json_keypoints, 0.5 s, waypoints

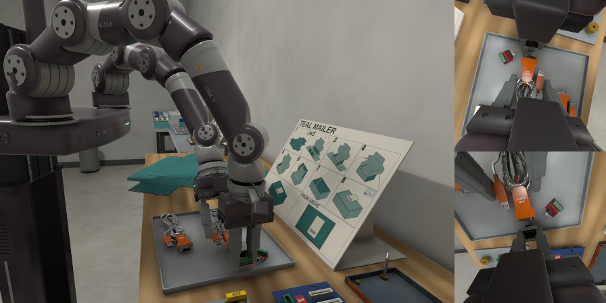R 510 -351 45, 0 -1 -100, 94 33 -1, 25. L 469 -265 48, 19 -49 -85, -94 -34 -1, 55. Base. Camera 464 -812 355, 2 97 -22, 100 -2 3
{"right": {"points": [510.3, -349.9, 164.7, 488.9, -358.5, 44.8, 531.1, -343.6, 44.5]}, "left": {"points": [446.5, -206.4, 150.3, 434.2, -277.8, 47.6, 504.4, -252.3, 48.7]}, "base": [0.0, 0.0, 0.000]}

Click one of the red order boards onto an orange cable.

{"right": {"points": [510.6, -357.6, 165.7, 489.3, -347.1, 46.8, 523.0, -338.9, 46.5]}, "left": {"points": [446.3, -205.7, 150.6, 438.3, -275.6, 48.1, 499.6, -253.4, 48.9]}, "base": [0.1, -0.3, 0.000]}
